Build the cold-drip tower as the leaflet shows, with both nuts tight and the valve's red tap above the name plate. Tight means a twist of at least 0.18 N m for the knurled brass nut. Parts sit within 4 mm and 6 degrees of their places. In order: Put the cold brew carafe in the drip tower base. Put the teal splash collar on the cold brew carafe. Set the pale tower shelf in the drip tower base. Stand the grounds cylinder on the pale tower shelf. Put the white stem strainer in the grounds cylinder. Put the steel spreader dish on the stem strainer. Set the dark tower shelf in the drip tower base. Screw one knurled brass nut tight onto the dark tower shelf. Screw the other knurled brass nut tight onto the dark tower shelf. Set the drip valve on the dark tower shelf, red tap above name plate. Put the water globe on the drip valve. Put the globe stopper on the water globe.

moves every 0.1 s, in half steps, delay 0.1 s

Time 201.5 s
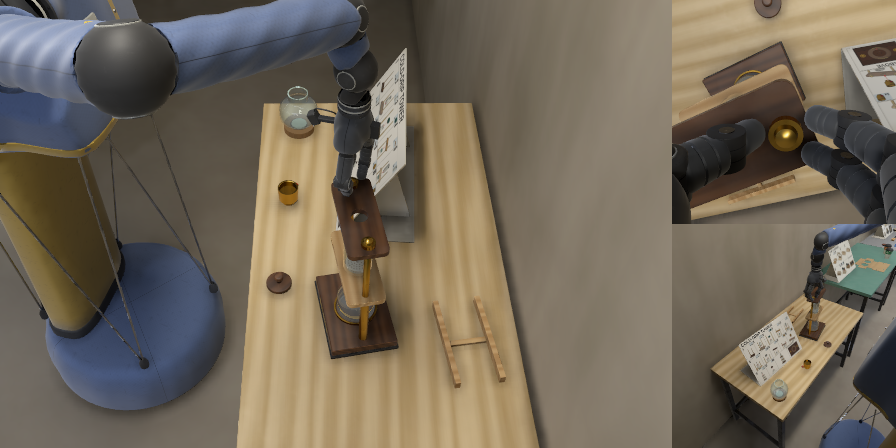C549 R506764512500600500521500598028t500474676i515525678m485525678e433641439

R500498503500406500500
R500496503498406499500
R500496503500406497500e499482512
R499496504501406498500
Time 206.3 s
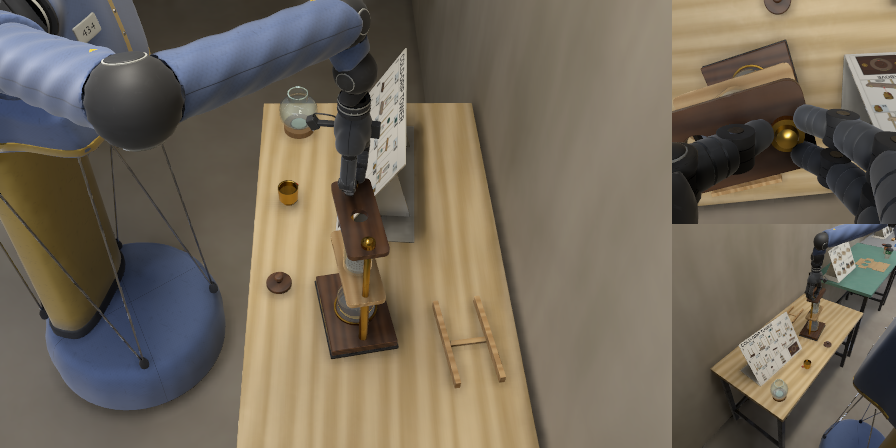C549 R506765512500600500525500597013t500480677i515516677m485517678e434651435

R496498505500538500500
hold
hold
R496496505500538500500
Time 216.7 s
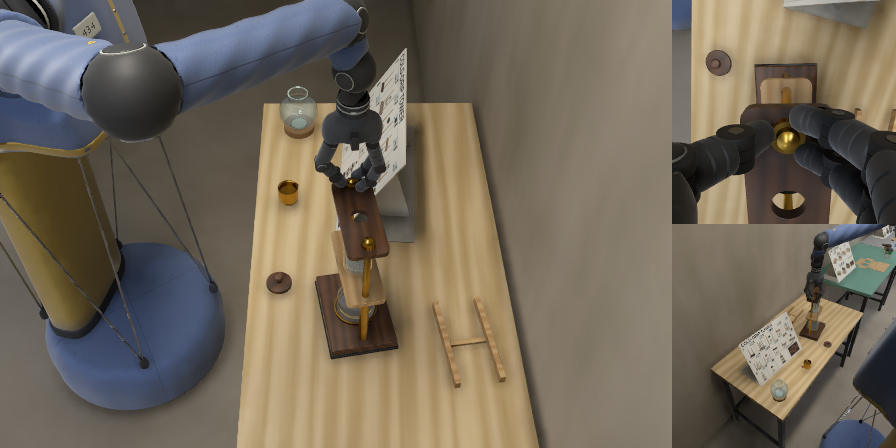C549 R506765512500600500599500510012t500481676i515513677m485519678e434649436

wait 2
Rt500514495i500492497m500486495
Rt500502499i500499499m500497499
Rt500499500i500501500m500501500
Rt500498500i500502500m500502500
R497498500t500497500i500503500m500503500
Rt500494500i500509500m500506500
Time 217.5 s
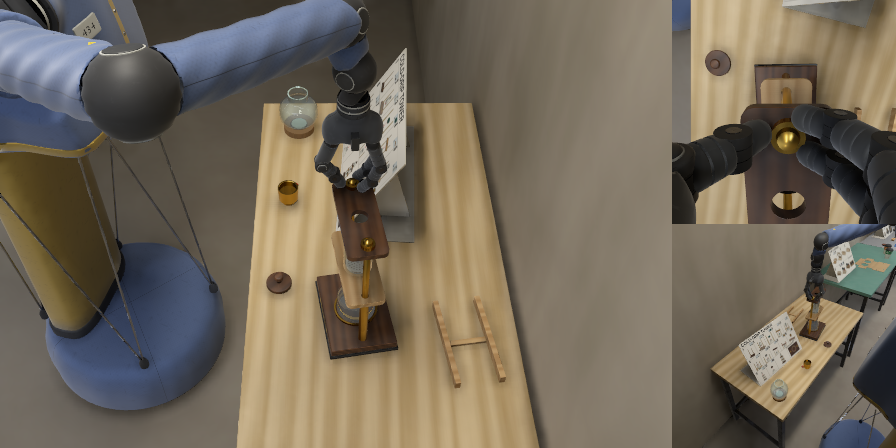C549 R506765512500600500600500510017t500479676i515515678m485522679e434649436

Rt500493500i500513500m500506500
Rt500495500i500513500m500506499
Ri500508500
Ri500501500
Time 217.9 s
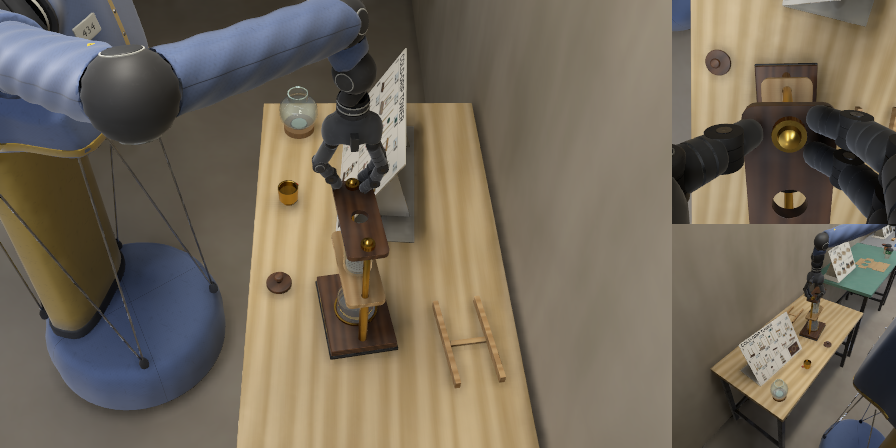C549 R506765512500600500600500510033t500472676i515528678m485527678e433649436

Rm500499500
hold
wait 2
R498476499498490499500e494480505
R500456493497478498500e483456510
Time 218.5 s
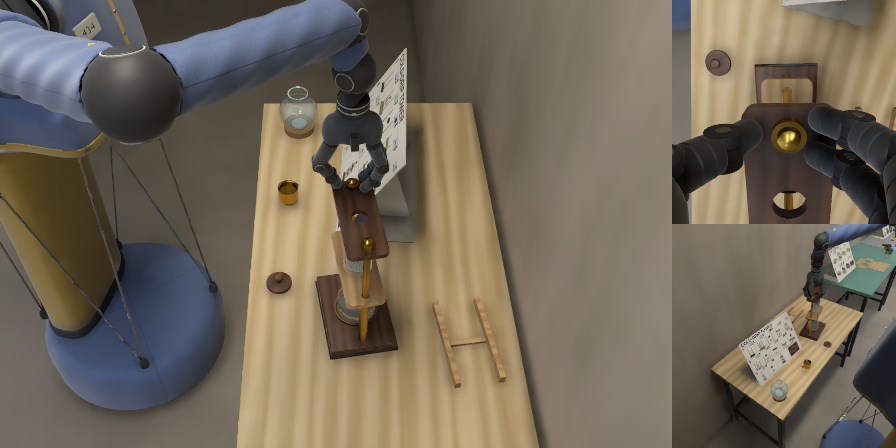C549 R506765512500600500600500510033t500472676i515527678m485527678e433649436

R504452468494456495500e471456498
R507466440493436492500e460470483
R510480430494428491500e453482469
R509488432493426490500
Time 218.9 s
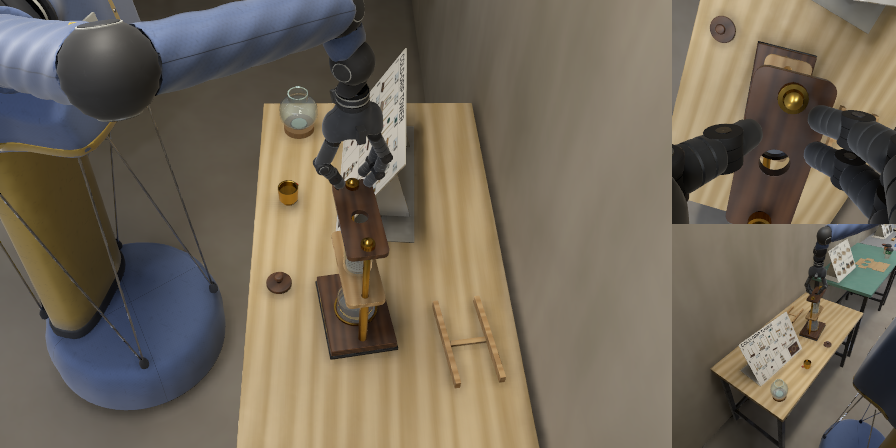C549 R507757504504600497591498541033t500472676i515527678m485527678e427639435

R509492439491426488500
R508494446492426491500
R510494457494426498500e471500478
R510492467496426505500e486492495
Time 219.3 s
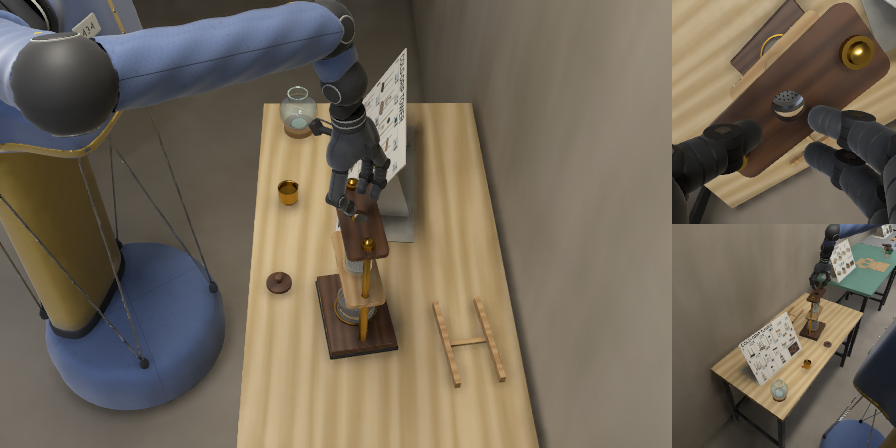C549 R510756488513599497548496587033t500472676i515527678m485527678e415638427

R509496472498424509500e496494502
R509500472498422509500t500498500i500501500m500501500e502496504
R508500469497422508500e507494508
R507504468497422508500e512492514
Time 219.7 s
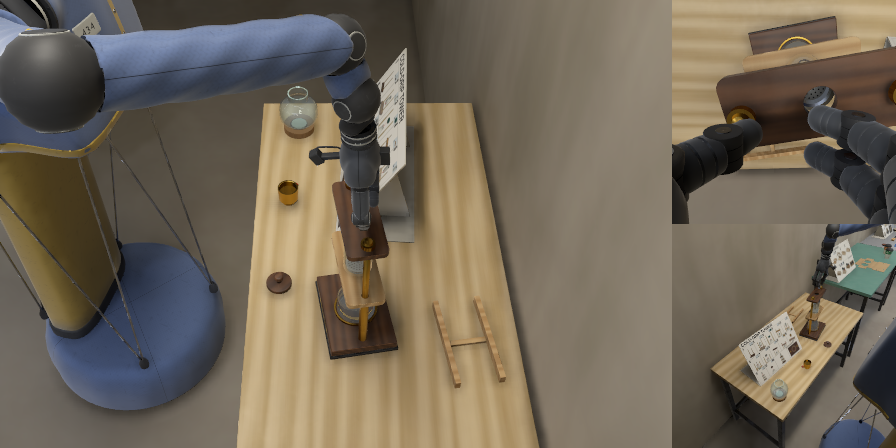C549 R512756481507600502492499600034t500471676i515527678m485527678e415636428

R507516470497422508500e519506512
R508524473495426506500e526530499
R504528481495448504500e521544488
R503524490497472500500e514544485
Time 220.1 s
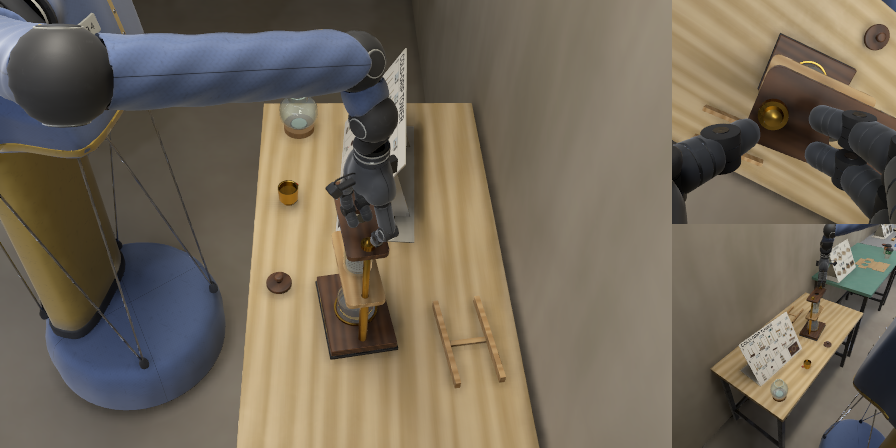C549 R514759475501600501444499583035t500470676i515528678m485528678e418638429

R500516497e510532490
R496510502498498499500e508518496
R496504505
hold
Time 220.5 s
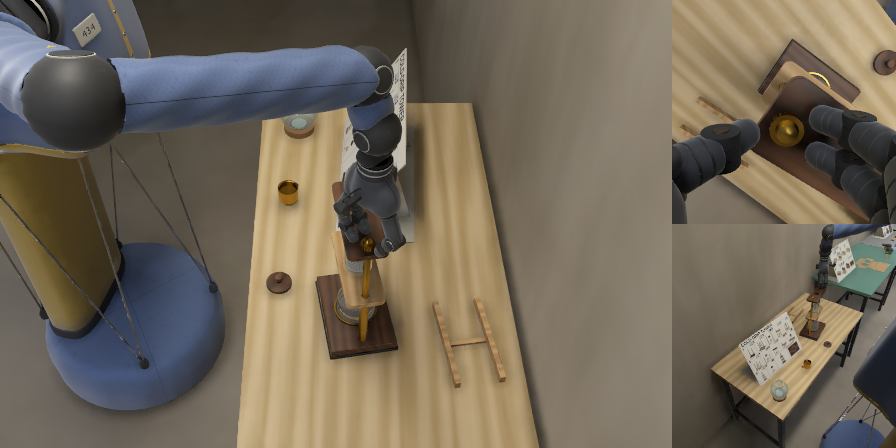C549 R514764473500600500434500575035t500470676i515528678m485528678e419643427

hold
hold
R499500502t500503500i500497500m500496500
R498502499t500504500i500496500
